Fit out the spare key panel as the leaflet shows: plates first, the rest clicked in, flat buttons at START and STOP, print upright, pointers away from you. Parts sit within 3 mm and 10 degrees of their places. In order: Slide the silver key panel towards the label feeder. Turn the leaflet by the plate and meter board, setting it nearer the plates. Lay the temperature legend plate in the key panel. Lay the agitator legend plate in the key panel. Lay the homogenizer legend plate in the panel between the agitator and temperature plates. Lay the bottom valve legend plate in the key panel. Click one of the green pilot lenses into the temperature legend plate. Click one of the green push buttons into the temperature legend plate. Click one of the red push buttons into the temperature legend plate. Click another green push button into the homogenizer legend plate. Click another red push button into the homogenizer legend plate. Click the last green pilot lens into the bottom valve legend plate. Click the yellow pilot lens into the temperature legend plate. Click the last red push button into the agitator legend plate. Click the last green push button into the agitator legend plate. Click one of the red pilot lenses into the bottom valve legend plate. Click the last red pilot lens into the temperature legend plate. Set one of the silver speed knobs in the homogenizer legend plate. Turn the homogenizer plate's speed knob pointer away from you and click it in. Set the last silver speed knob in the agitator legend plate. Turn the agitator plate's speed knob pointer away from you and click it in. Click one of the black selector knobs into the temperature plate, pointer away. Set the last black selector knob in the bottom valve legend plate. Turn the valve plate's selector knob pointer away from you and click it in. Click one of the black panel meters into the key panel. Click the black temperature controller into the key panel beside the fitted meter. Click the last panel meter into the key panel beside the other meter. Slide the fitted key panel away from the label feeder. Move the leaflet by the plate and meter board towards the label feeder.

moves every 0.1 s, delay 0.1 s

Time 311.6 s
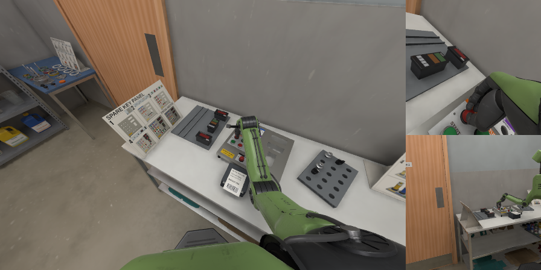C549 R553652382500600502523498597006t515535623i523553625m506559625r490540563e555622286

R503519498r500501499
R503521498498499500500
R503521498
R503521498497500500500
hold
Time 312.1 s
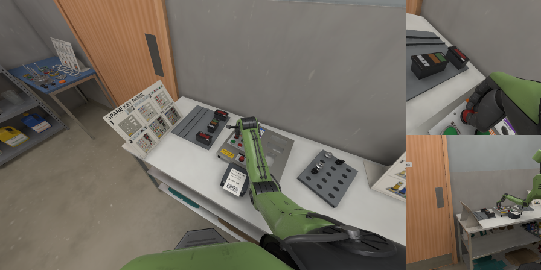C549 R553653382500600503522497597006t515535622i523553625m507559625r490541561e555622287

hold
R503505498
R503491498497501500500
R503481499
R502476499500501500500
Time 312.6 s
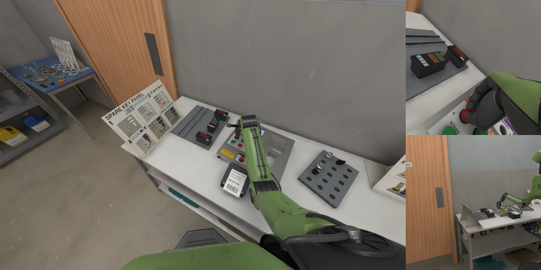C550 R553650380500600500523500597002t516538622i523552624m506557624r490541561e555622284

R500483498t500502500i500498500m500499500r500500499
Rt499497502i501501502m500500502r500499505
R500500501500500500500t499499502i501500501m500498502
Rt499501501m500497501
Rt500504501i500499500m500495500
